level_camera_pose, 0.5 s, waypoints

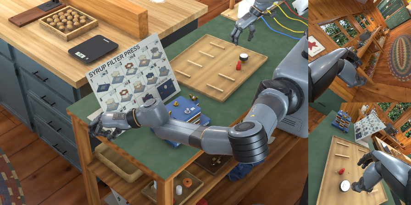R 402 1149 1803, -1 100 -2, -94 -2 -34, 59, tips 17 9 123, 27 84 125, 6 84 124, -13 40 67. L -201 1024 1040, -46 89 3, 89 46 -8, 40, tips 17 -18 124, 26 -75 125, 6 -75 124, -13 -40 66. Base. Camera 1294, -2 65 76, 100 3 0
R601787701499600498406498466059t500500500i500500500m500500500r500500500 L450756510454589503589546492040t500500500i500500500m500500500r500500500 B500500500

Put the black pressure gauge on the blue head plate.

R605787704500600498406499466059i500501500 L450756510455589503589545492040t499501500
